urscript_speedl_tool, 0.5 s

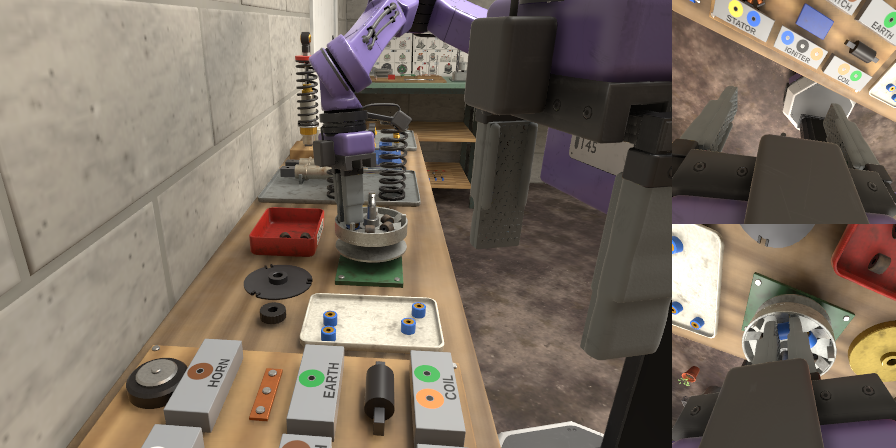R 20 264 671, 7 99 -15, -41 16 90, 13. L 104 111 210, 0 100 -1, -18 1 98, 94. Base. Camera 352, 0 38 92, 100 1 0

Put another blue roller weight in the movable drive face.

speedl(in_tool([-0.001, -0.007, 0.005, -0.24, 0.00, 0.00]), a=5) # right
rq_move(232) # right
speedl(in_tool([0.000, 0.000, 0.000, 0.00, 0.00, 0.00]), a=5) # left
rq_move(0) # left
set_base([0.000, 0.000, 0.000])
